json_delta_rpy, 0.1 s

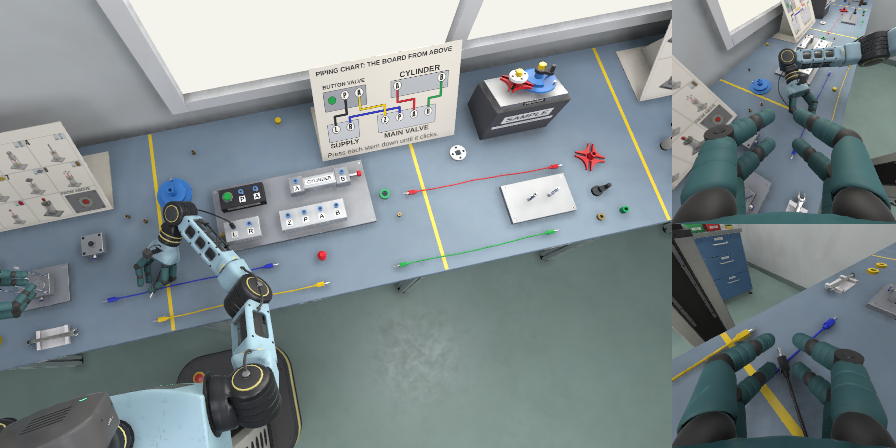R 403 50 47, -67 60 -45, 67 74 0, 17, tips 19 -17 131, 19 16 131, -19 17 131, -19 -16 131. L 401 235 289, 38 -74 -56, -89 -45 0, 18, tips 19 17 131, 19 -17 131, -19 -17 131, -19 17 131. Base. Camera 112 -403 1302, 27 -6 -96, -21 -98 0

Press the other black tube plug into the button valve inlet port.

{"right": {"position": {"x": 0.7, "y": -0.1, "z": -7.2}, "grip": 0.10, "thumb": {"thumb_x": 0.0, "thumb_y": -3.7, "thumb_z": 0.8}, "index": {"index_x": 0.0, "index_y": 4.8, "index_z": 1.9}, "middle": {"middle_x": 0.0, "middle_y": 5.8, "middle_z": 1.9}, "ring": {"ring_x": 0.0, "ring_y": -5.7, "ring_z": 1.9}}}
